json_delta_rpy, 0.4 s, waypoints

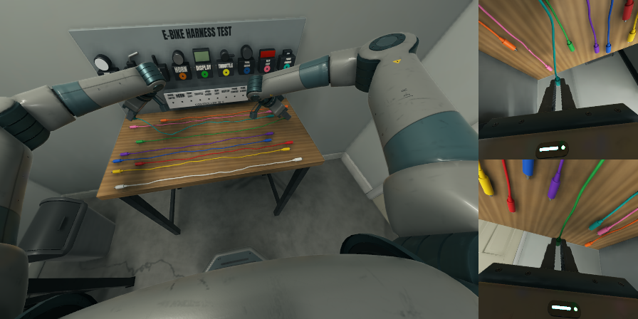R 703 -345 63, 19 -68 -70, 96 27 0, 12. L 757 348 114, 27 66 -71, -93 37 0, 12. Base. Camera 129 -12 555, 58 -10 -81, -17 -99 0

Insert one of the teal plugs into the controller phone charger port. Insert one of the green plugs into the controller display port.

{"right": {"position": {"x": -25.2, "y": 0.8, "z": 49.8}, "rotation": {"roll": 0.2, "pitch": 0.3, "yaw": 14.5}, "grip": 0.00}, "left": {"position": {"x": 10.4, "y": -166.0, "z": 16.6}, "rotation": {"roll": 0.2, "pitch": 0.4, "yaw": -23.3}, "grip": 0.00}}
